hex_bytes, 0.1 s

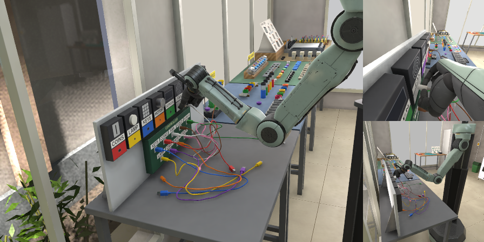R -31 493 1424, -48 82 29, 52 0 86, 1, tips 20 41 128, 25 68 131, 8 54 75, -14 52 67. Base. Camera 1550, -3 36 93, 100 8 0

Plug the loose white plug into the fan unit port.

800800800800800800FB17E67B281A7F285A827800800800800800800800800800
